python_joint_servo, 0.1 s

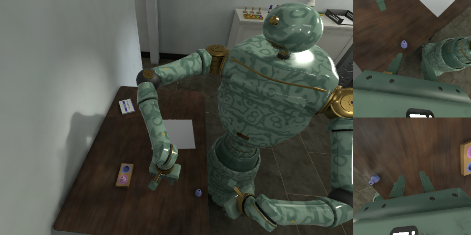R joints 98 32 -110 89 -115 82 12, 532 -177 80, 1 -1 -100, 38 -92 1, 40. L joints 58 28 -56 95 116 -97 -28, 460 37 110, -21 -58 -79, -94 34 0, 50. Torso joints 280. Base. Camera 778 32 816, -56 -38 -73, -58 81 3
right.servo_j([1.718, 0.560, -1.923, 1.553, -2.012, 1.433, 0.201])
right.gripper.move(0.040)
left.servo_j([1.014, 0.489, -0.972, 1.652, 2.022, -1.697, -0.489])
left.gripper.move(0.050)
torso.move(0.280)
base.move(0.000, 0.000, 0.000)

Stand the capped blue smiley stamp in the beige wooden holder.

right.servo_j([1.727, 0.479, -1.929, 1.619, -2.023, 1.435, 0.142])
left.servo_j([0.996, 0.587, -0.944, 1.676, 2.089, -1.720, -0.545])
